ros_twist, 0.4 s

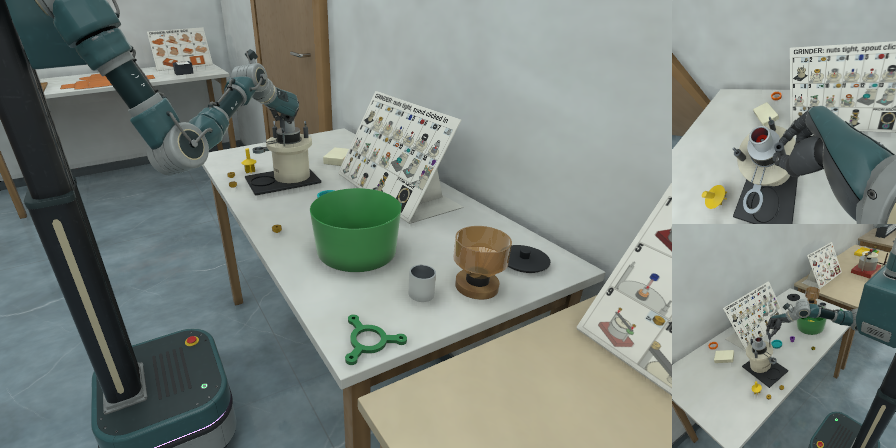R 532 104 974, 6 65 -76, 99 -16 -6, 3, tips 15 34 124, 15 61 125, 6 44 66, -10 42 59, -21 40 54. Base. Camera 110 -1186 1333, 36 80 -48, 90 -43 -4

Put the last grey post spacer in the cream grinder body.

twist: {linear: {x: -0.001, y: 0.001, z: -0.016}, angular: {x: 0.00, y: 0.01, z: 0.00}}
gripper: {position: 0.000}
thumb: {thumb_x: 0.000, thumb_y: 0.000, thumb_z: 0.000}
index: {index_x: 0.000, index_y: 0.000, index_z: 0.000}
middle: {middle_x: 0.000, middle_y: 0.000, middle_z: 0.000}
ring: {ring_x: 0.000, ring_y: 0.000, ring_z: 0.000}
little: {little_x: 0.000, little_y: 0.000, little_z: 0.000}
cmd_vel: {linear: {x: 0.000, y: 0.000}, angular: {z: 0.000}}
